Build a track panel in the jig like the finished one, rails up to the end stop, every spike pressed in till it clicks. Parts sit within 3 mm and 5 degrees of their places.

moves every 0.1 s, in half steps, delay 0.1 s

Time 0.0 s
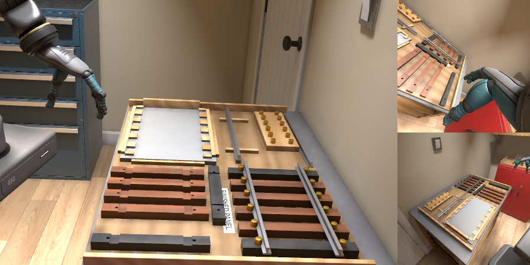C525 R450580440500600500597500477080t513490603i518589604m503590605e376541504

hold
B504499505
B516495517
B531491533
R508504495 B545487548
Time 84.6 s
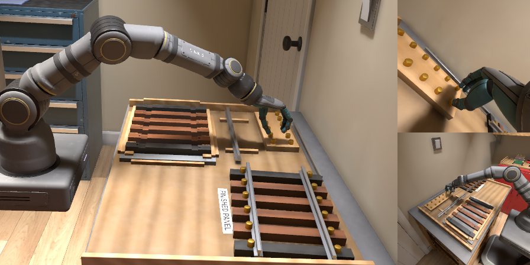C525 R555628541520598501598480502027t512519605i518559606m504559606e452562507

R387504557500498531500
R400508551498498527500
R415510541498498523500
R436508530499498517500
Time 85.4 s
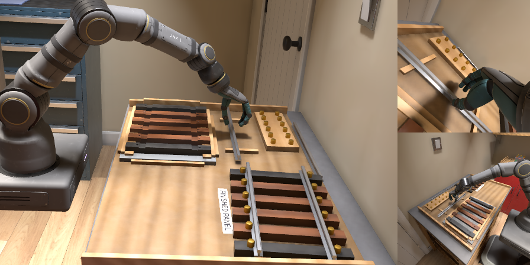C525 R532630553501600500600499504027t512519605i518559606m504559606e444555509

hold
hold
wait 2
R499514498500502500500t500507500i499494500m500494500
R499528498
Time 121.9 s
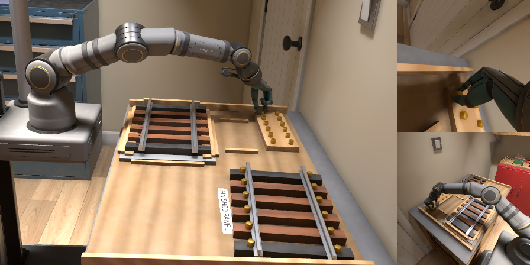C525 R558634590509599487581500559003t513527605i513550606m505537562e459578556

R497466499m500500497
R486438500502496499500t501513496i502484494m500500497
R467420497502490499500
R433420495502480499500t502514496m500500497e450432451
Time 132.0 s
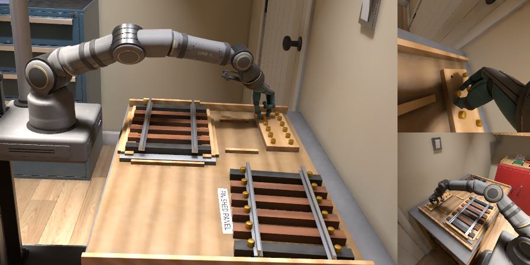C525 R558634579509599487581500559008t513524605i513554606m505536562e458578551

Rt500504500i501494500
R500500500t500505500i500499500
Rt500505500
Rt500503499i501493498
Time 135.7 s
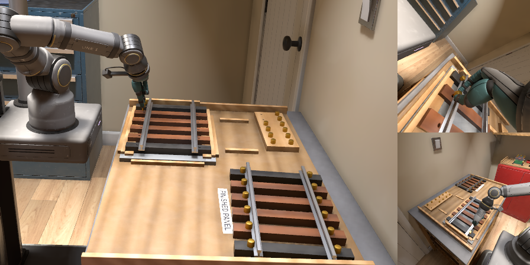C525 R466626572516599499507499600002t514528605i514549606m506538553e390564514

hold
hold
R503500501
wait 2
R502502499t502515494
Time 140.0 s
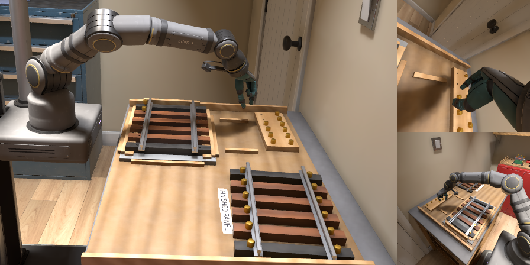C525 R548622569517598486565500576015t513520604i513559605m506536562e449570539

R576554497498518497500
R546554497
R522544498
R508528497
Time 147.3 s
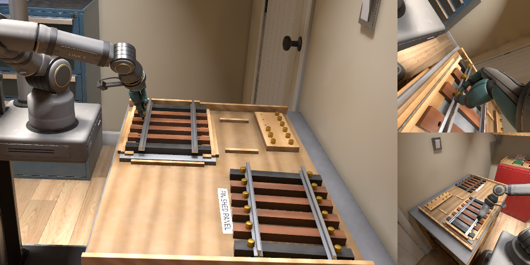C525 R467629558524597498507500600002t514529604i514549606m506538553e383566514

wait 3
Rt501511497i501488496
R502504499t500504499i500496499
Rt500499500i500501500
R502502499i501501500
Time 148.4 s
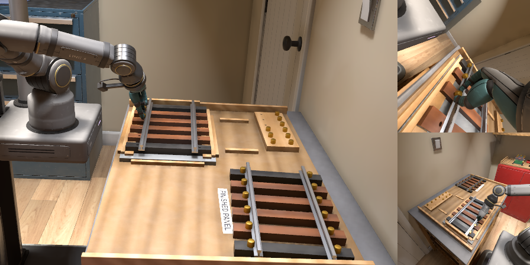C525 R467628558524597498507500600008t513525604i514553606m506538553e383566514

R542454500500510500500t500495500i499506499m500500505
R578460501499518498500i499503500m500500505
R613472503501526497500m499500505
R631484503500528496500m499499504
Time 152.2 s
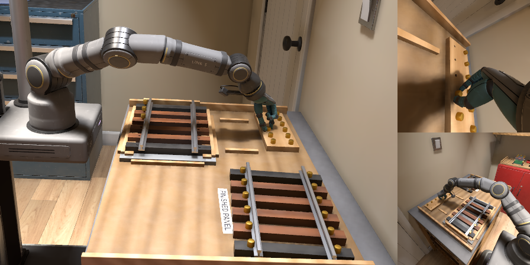C525 R559635558522595477571500570005t513526604i513552605m506536562e455578540

Rt500504500i501495500
Rt501500500i500498500
R500498500t501505499i501494498m500500499
R500484500t501510497i502489496m500500497
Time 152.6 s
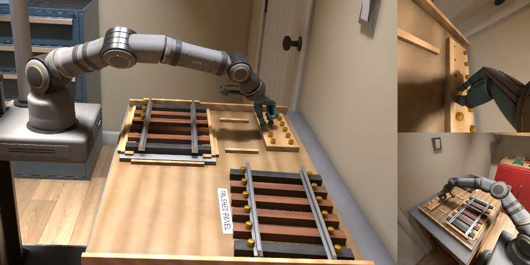C525 R559634558522595478571500570004t513527605i513551606m506536562e455578540

R499466498t501513495i502486494
R491440496500498500500t500509497i501492497m500500497
R476422496500496500500t500505498i501496498m500500497
R444418490500488500500
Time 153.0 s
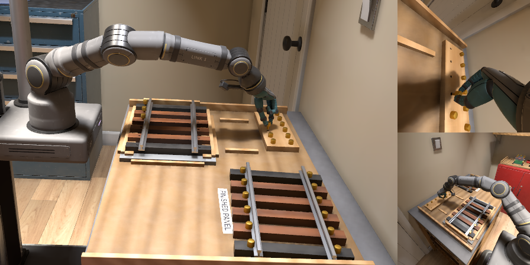C525 R557625558522595478570500571003t513527604i513550605m506537558e453575540

R413428486500480500500m500500497e423432449
R384448481500474500500t501505499e402432434
R369470478500470500500t501506498i501493498m500500498
R361486478500468500500t501508498i501492498m500500498
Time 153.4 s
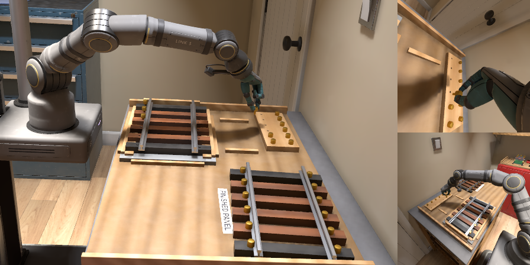C525 R539617555526595481560500580003t513527604i514550605m506537556e439564531

R359494478501468502500t501509497i501491497m500500498
R359498478501468502500t501510497i501490497
R360500476501468502500t502512496i502489496m500501498
R360500476501468502500i502488496
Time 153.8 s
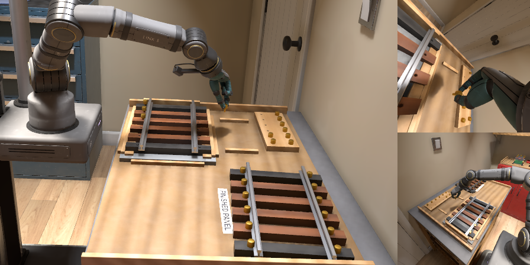C525 R520617552528595485547500588003t513528604i513549605m506537554e420558523

R360500476501468502500
R361500478501468502500
R361500478501468502500
R361500478501468502500
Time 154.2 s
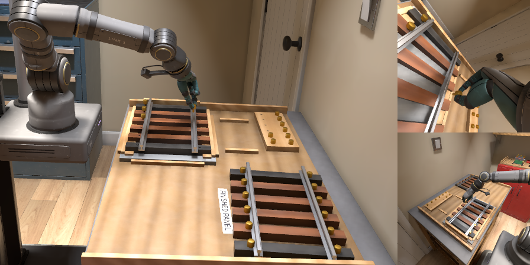C525 R497617549530595490531500595003t513528604i513549605m506538553e401559518

R360502476501468502500
R363506477500468500500
R371514479500470500500
R401530484498476501500
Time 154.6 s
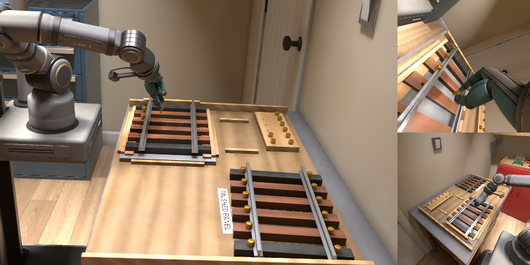C525 R475618545532595495515500599003t513528604i513549605m506538553e382564516

R434544489499484503500
R466548495
R486542497501496502500
hold
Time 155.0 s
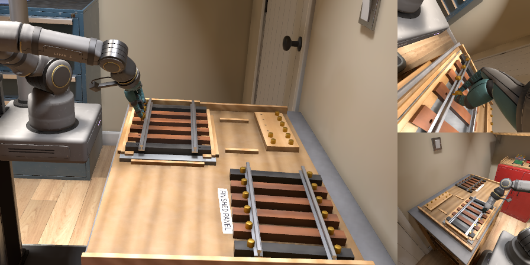C525 R467625544531595498508500600003t513528604i513549605m506538553e376569515

R500514500
hold
hold
hold
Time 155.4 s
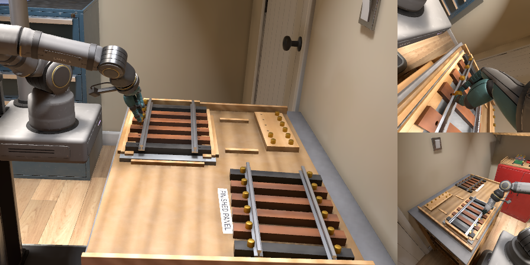C525 R467626544531595498507500600003t513528604i513549605m506538553e376569515

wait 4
R503500501
hold
hold
hold
R503502501
R503506501t501513496i502487495
R504510502
R504510502
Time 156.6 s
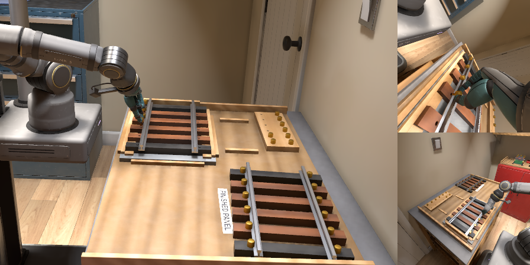C525 R467628544531595498508500600003t513528604i513549605m506538553e377569514

R503510501
R502510499
R502510499
R502510499
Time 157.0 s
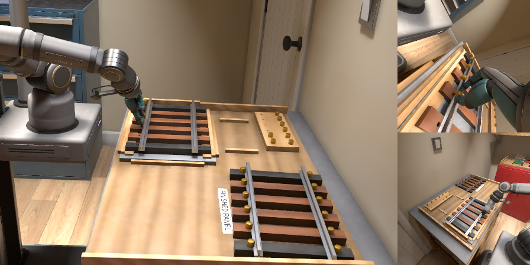C525 R467629544531595498507500600002t512528604i513549605m506538553e377569514

R502512499
R502512499
hold
R502508499
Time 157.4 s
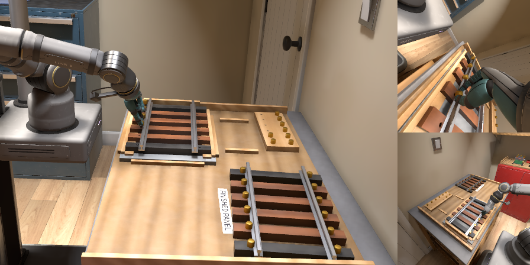C525 R467630544532595498507500600002t512528604i513549605m506538553e377570514

hold
hold
Rt502507498i501493498
R502504499t501500500i500499500
Rt500499500i500501500
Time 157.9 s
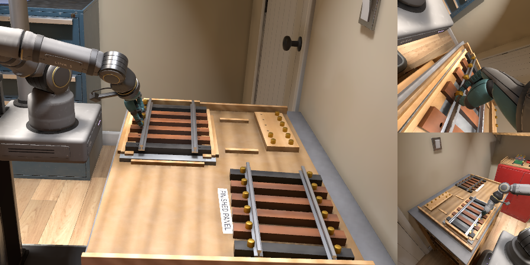C525 R467630544531595498507500600004t511527604i513550605m506538553e377570514

R502500499t500498500i500501500
R503494501t500498500i500502500
R504486500t500497500i500502500
R507472500t501494500i500507499m500499503
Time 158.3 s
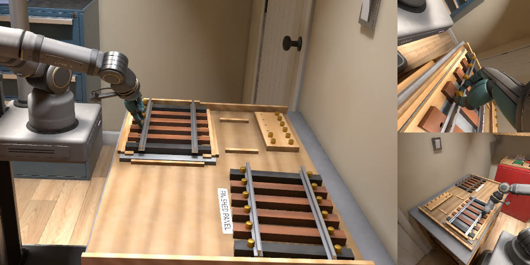C525 R467629544531595498507500600007t511525604i513552605m506538553e377570514

R519460500500504500500i500506500
R556460503500512500500m500499507
R598468505500522500500m499499506
R629482507500528500500i500501500m499500505
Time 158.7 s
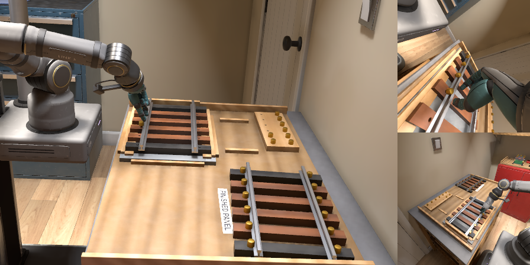C525 R474624544531595496513500599014t512520604i513558605m506536559e382567514

R646490508500532500500
R652496509499534498500m500500502
R655498510499536498500m500500502
R655498510499536498500
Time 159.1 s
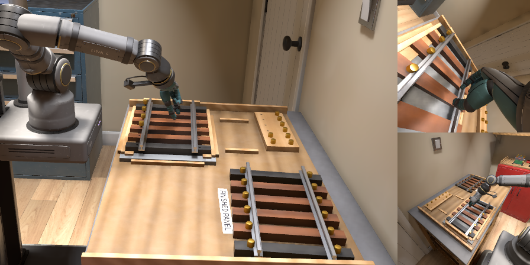C525 R497623545529595491530500595014t512520604i513559605m505536562e402562515

R655498507499536498500
R655498507499534498500
R655500507499534498500
R653500508499534498500
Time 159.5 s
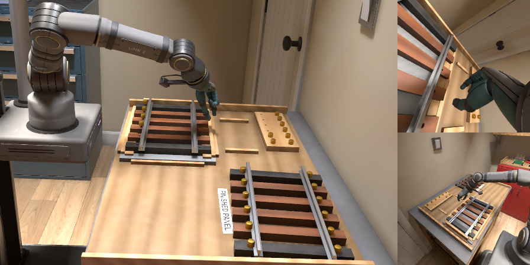C525 R522622546526595486547500588015t512520604i513559605m505536562e423562520

R653502508498536497500
R652506509498536497500
R646516508498534497500
R627532508499528498500
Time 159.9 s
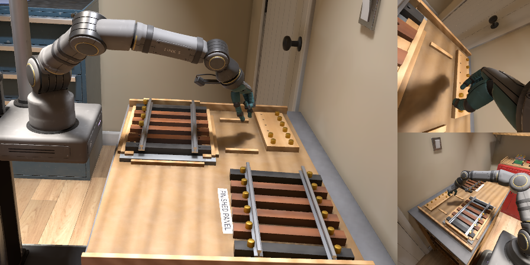C525 R546623547524595481563500577015t512520604i513559605m505536562e443569530

R600546506499524498500
R563550503
R533544500
R513530499
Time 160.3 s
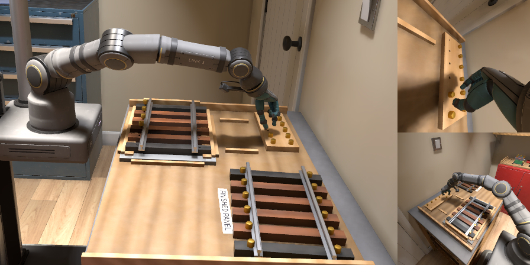C525 R559630548522595478571500571015t512520604i513559605m505536562e454579537

hold
hold
hold
hold
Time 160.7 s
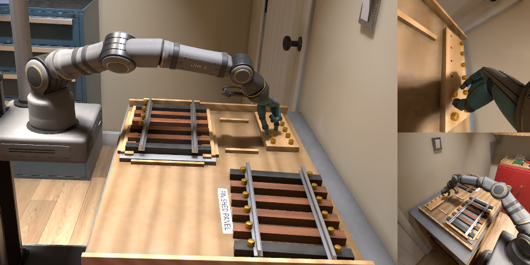C525 R559632548522595478571500570015t512520604i513559605m505536562e454580537

hold
hold
hold
hold
R497498499
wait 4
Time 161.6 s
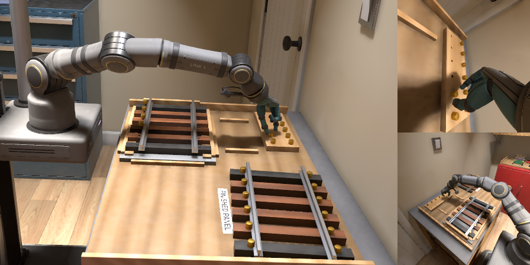C525 R559632548522595478571500570015t512520604i513559605m505536562e454580537

R497510499t501504501i500495500
R494518499
R496518498
Rt500505500i500495500
Rt500505500i500495500
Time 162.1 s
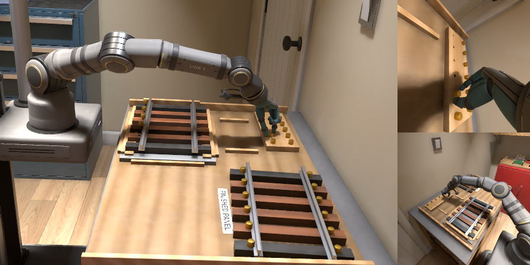C525 R559634548522595478571500570009t513524605i513554605m505536562e454580536

Rt500505500i500495500
Rt500505500i500498500
Rt500502500
Rt500505498i501493498m500500499
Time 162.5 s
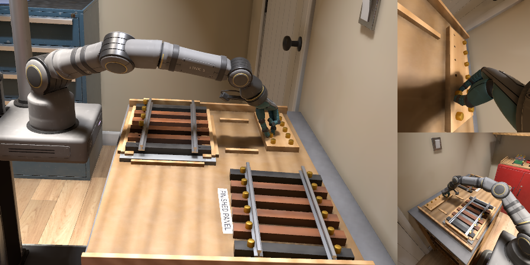C525 R559634548522595478571500570003t513528605i513552606m505536563e454580536

R500498500t501510496i502488496m500500497
R500484500t501513495i503484494
R497466499m500500497
R489440497500498500500t501513496m500500497
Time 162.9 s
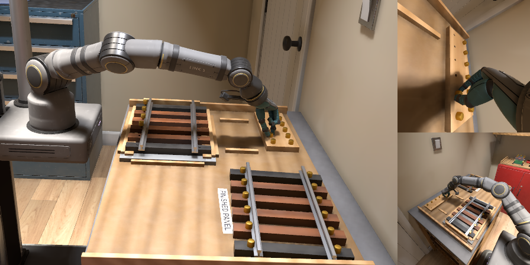C525 R559633548522595478571500570001t513529604i514550605m505536560e454580537

R472424494500494500500i501486495
R440426488500488500500m500500497
R408436482500480500500
R384458476500474500500e399434433
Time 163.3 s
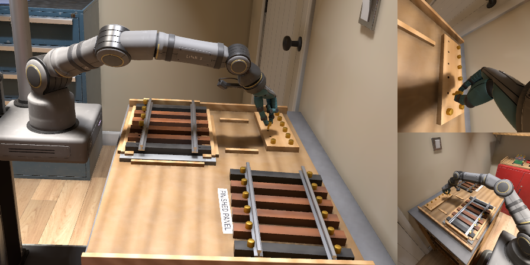C525 R553623547523595478568500573001t513529604i513550605m505536557e447571533

R370474473501470502500m500500498e389446432
R363488473501470502500e385458437
R361496474501468502500e385468444
R361500474501468502500m500501498e385476452
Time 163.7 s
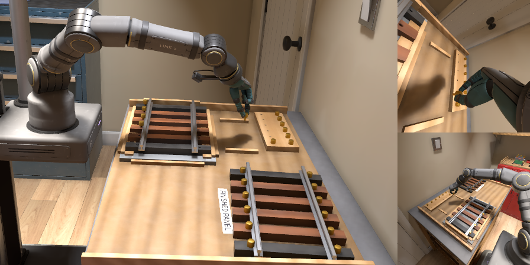C525 R530618542527595483555500584002t513529604i513550605m505537555e428563523

R363500473501468502500e386484458
R363500473501468502500e386492465
R363500473501468502500e385500471
R363500473500468500500e386506477
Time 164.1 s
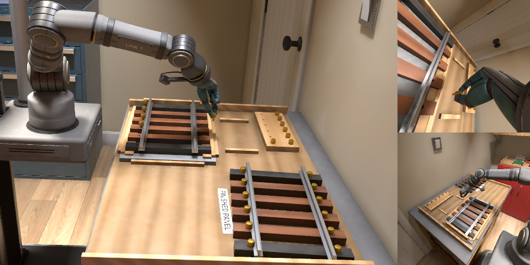C525 R508618538529595488539500592002t513529604i513550605m505538553e410561517

R363500473500468500500e385512482
R363500473500468500500
R364500472501468502500
R367502472501468502500
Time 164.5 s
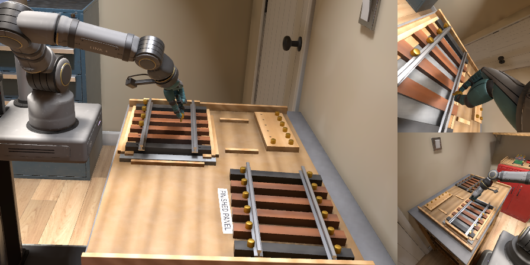C525 R486618533531595493523500597002t513529604i513550605m505538553e391563514

R374508472501470502500
R400522480501476502500
R432538486501484502500
R465542493
